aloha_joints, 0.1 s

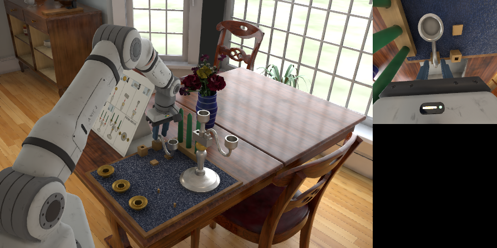R joints -46 57 74 15 44 -70, 507 516 82, -6 20 -98, -97 -26 1, 30. Torso joints 519. Base. Camera 109 -573 787, 37 79 -49, 91 -41 3
[-0.797, 0.991, 1.299, 0.269, 0.764, -1.224, 0.27, 0.519, 0.000, 0.000, 0.000]

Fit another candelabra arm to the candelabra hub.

[-0.797, 0.999, 1.300, 0.271, 0.756, -1.227, 0.00, 0.519, 0.000, 0.000, 0.000]
